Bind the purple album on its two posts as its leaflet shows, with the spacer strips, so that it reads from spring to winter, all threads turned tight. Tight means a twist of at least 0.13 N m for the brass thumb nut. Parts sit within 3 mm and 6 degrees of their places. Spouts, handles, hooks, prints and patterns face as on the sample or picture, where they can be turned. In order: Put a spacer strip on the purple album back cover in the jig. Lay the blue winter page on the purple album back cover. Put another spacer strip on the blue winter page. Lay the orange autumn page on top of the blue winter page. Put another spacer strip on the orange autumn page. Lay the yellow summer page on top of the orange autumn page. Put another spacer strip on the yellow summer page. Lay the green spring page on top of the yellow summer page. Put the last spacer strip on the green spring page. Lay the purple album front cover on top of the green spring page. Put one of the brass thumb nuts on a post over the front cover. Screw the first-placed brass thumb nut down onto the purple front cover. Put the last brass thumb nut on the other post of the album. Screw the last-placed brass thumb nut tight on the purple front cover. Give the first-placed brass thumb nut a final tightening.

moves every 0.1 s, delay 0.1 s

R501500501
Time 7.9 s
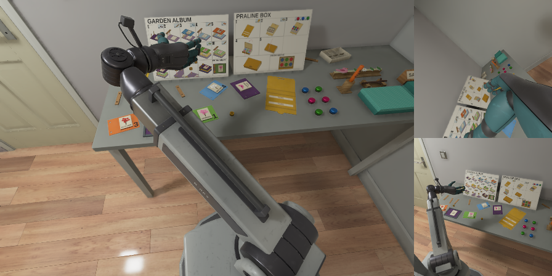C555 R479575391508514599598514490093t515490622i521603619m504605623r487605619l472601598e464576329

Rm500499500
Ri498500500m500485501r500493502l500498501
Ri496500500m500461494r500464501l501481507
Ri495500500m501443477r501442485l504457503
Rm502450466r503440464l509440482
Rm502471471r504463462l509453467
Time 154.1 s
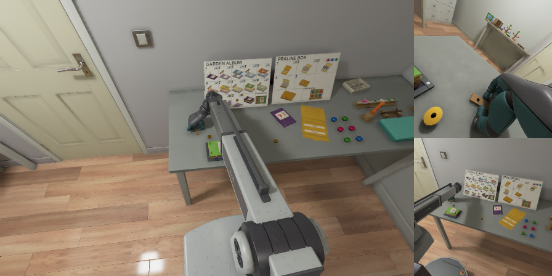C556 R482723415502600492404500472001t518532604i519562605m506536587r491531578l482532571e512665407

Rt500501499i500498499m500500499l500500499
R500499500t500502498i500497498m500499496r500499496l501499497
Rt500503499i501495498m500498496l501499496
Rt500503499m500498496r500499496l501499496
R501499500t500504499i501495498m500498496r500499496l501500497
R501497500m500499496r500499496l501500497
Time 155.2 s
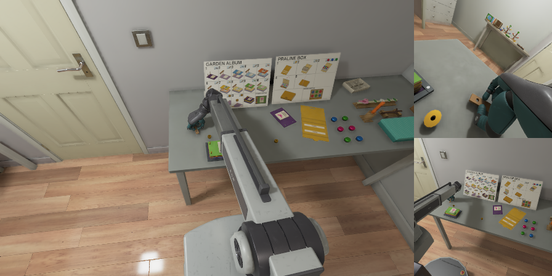C556 R482718415502600492404500472000t518534604i519560604m506532576r492529569l483531561e512661407

R500492501
R501497500t501508495m500500496r500500496l501500498
hold
Rm500500497r500500497
R501499499500501500500
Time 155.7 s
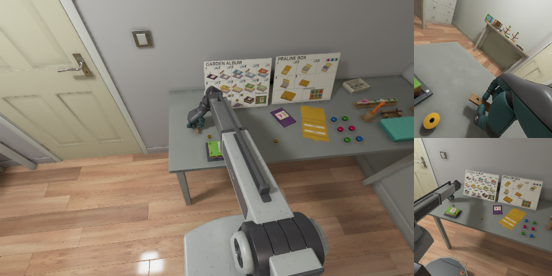C556 R482716415502600492404500472000t518535604i519560605m507533571r492529565l483531557e512659407

R506494490500502499500
R512488479499504499500
R518482467499506499500
R522480460498507498500
R525482457498507497500
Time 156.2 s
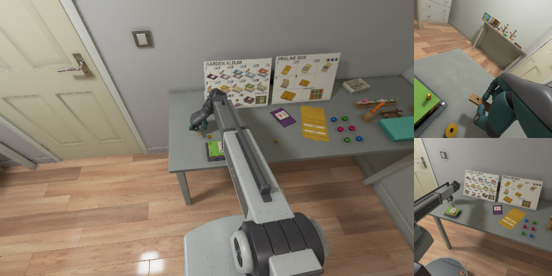C556 R489709402504599491402502480000t518535604i519560605m507533571r492529565l483531557e518653393

R525486456498507497500
R524490456498507497500
R523494459498507497500
R519497467498506498500
R514499477498504499500
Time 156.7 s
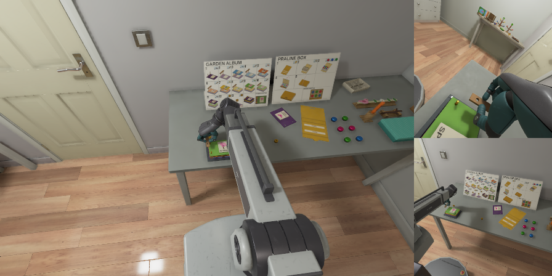C556 R501704381507599488400506493000t518535604i519560605m507533570r492529565l483531557e528647369

R507500488
R503500496
R501500501499500499500
hold
R500500501
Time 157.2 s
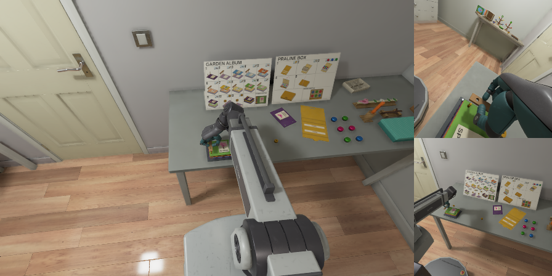C556 R503704378508599486400507494000t518535604i519560605m507533570r492529565l483531557e529647366

hold
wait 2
R502504499499498501500
R503509497499496503500
R503510498499496503500
R502508499
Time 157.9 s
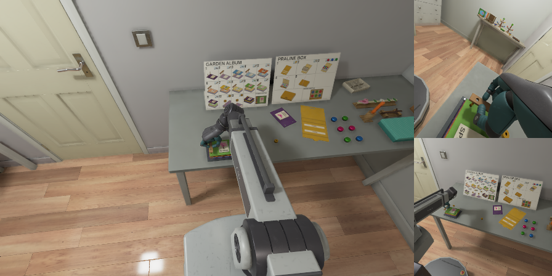C556 R503707376505599485401504490000t518535604i519560605m507533570r492529565l483531557e530650367

R501505500499499500500
hold
hold
hold
R500502500
R501503500
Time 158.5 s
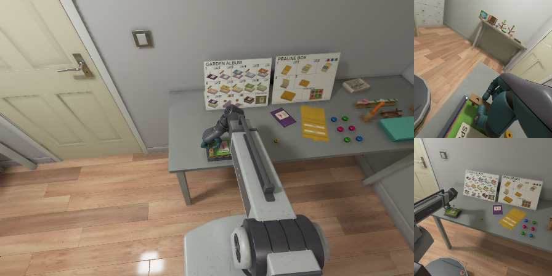C556 R503708376506599485401504489000t518535604i519560605m507533570r492529565l483531557e530651367

R501505501
R501505501
Rt499508495m500500499r499500498
R500501501
hold
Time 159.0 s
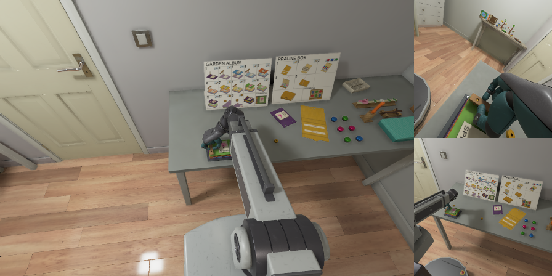C556 R503710376506599485401504489000t518535604i519560605m507533570r492528565l483531557e530653367

hold
hold
R501501500498500500500
R501502500497501500500
R501502501
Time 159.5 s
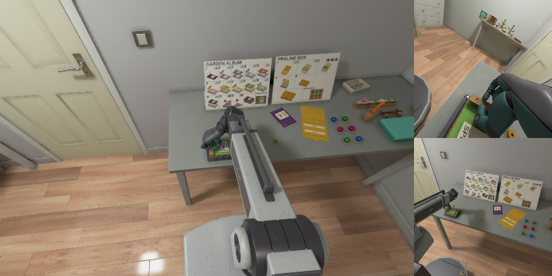C556 R503710376506598483401504490000t518535604i519560605m507533570r492528564l483531557e530653368

R501502501
hold
R500501501
R500501500
R500502500
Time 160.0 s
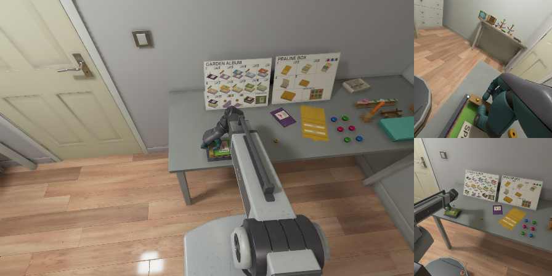C556 R503711376506598482401504490000t517535604i519560605m507533570r492528564l483531557e530654368

hold
hold
R501501501
hold
hold
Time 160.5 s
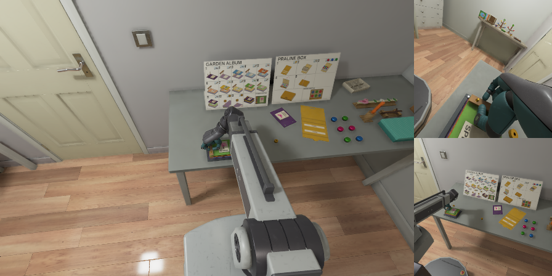C556 R503712376506598482401504490000t517535604i518560605m507533570r492528564l483531557e530654368

R500501501
R500502501
R500502501
hold
hold
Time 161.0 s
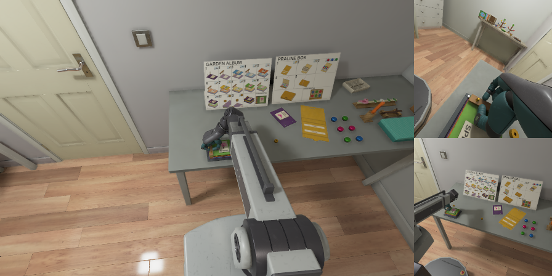C556 R503712376506598482401504490000t517535604i519560605m507533570r492528564l483531557e530655368

R501501500
hold
hold
R500501501
hold
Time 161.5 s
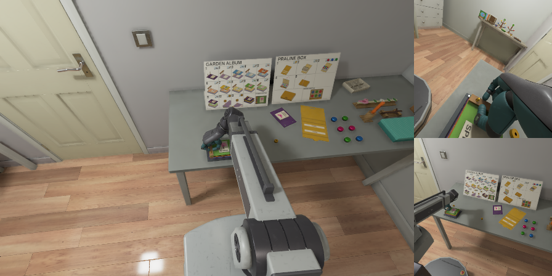C556 R503712376506598482401504490000t517535604i519560605m507533570r492528564l483531557e530655368

hold
hold
R501500500t500506496i501494497l501500500
Rt500502499i500498499r500500499l501500500
R501501501t500499500i500501500r500500501l500500501
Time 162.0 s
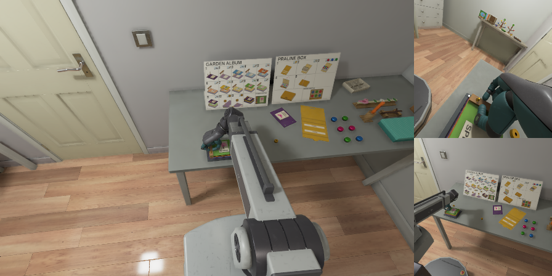C556 R503713376506598482401504490000t517535604i518560605m507533570r492528564l483531557e530655368

Rr500500501l500500501
Rt500498500i500501500r499500500
Rt500497500i499503500m500500504r500500502l500500502
Rt500495500i499505501m499501510r500501506l500500505
Rt500497500i499504500m500500508l501499507
